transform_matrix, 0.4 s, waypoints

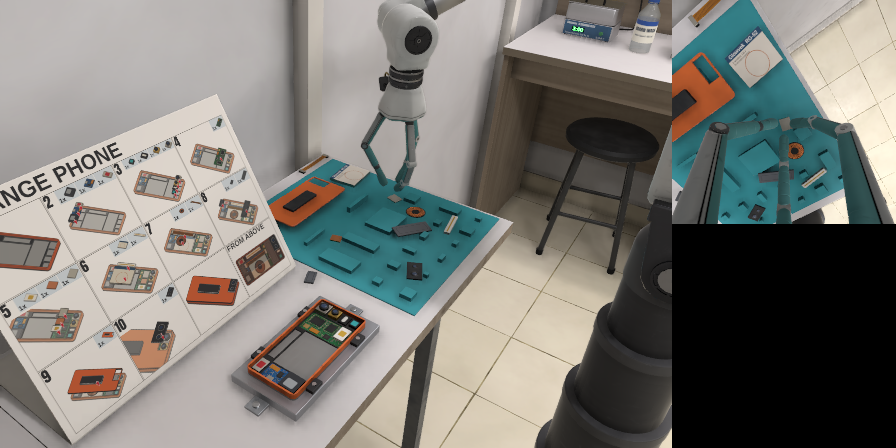R 487 -236 41, 3 -2 -100, -92 -40 -2, 21, tips 0 -17 199, 15 9 198, -14 8 199. Base. Camera 50 680 626, 43 -70 -56, -84 -54 3
matrix: 0.399 -0.917 0.026 0.487 -0.917 -0.399 -0.016 -0.236 0.025 -0.018 -1.000 0.041; gripper: 0.021; thumb: 0.000 -0.017 0.199; index: 0.015 0.009 0.198; middle: -0.014 0.008 0.199
base: 0.000 0.000 0.000

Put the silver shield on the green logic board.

matrix: 0.183 -0.983 0.002 0.483 -0.983 -0.183 0.003 -0.232 -0.002 -0.003 -1.000 0.016; gripper: 0.024; thumb: 0.000 -0.018 0.200; index: 0.016 0.009 0.200; middle: -0.016 0.010 0.199
